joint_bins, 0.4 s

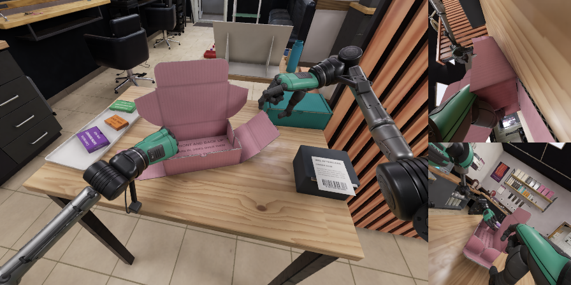R joints 68 30 -19 53 102 -105 -78, 582 -218 132, -4 48 -87, -6 87 49, 39, tips 15 10 116, 15 84 117, 6 43 74, -10 40 66, -21 39 60. L joints 25 36 -34 116 15 -30 -50, 586 88 49, 93 12 -35, -15 99 -8, 0, tips 14 -42 123, 16 -53 125, 6 -45 63, -10 -43 56, -22 -42 51. Torso joints 202. Base. Head -6 34. Camera 162 -10 434, 71 -9 -69, -10 -99 2

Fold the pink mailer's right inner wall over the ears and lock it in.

138 138 130 110 126 112 116 107 128 128 128 128 129 128 128 128 128 128 128 128 128 128 128 128 128 128 128 128 128 128 0 128 128 128 128 128 128 128 128 128 128 128 128 128 128 128 128 128 128 128 128 128
